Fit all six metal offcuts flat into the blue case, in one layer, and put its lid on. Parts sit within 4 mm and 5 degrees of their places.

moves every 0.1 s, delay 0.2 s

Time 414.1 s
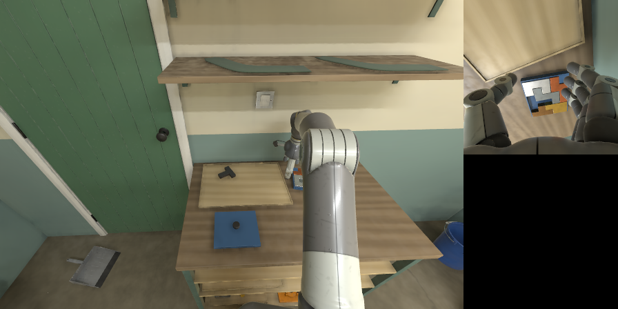C538 R574655421503600508539491591095t500440676i530557678m500558678r470558678e551555323

R437499506499514501500
R437500506499514502500
R437501506499514502500
R438503506499514502500
R438505506499514502500
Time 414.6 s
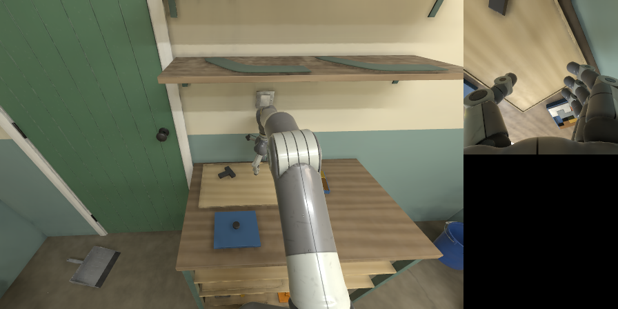C538 R539653424503600504563495577095t500440676i530557678m500558678r470558678e534559326

R439507506499513502500
R443509506499512502500
R452512505500511501500
R464513504500508501500
R478512502500505501500
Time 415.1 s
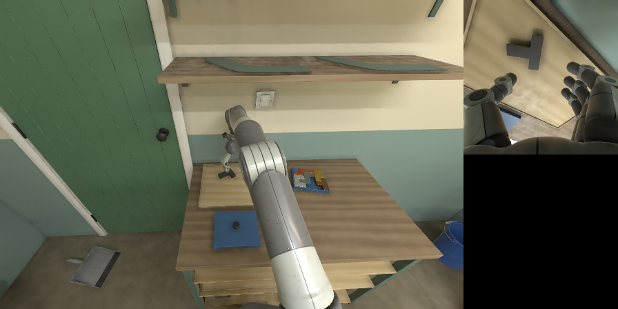C538 R505657427501600501581498558095t500440676i530557678m500558678r470558678e519570330

R490510501
R496505501
hold
R501500500
hold
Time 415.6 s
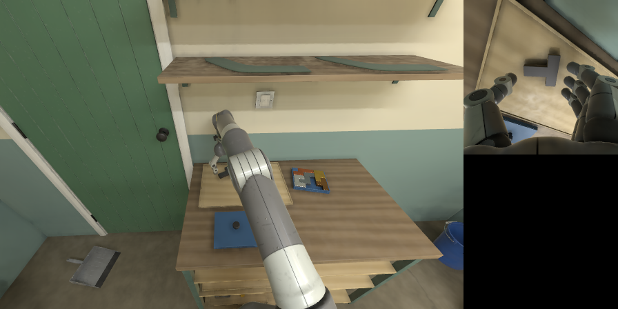C538 R494662428501600501586499551095t500440676i530557678m500558678r470558678e514577332

R501501500
R500506500
R500511500
R500514500
R500515500
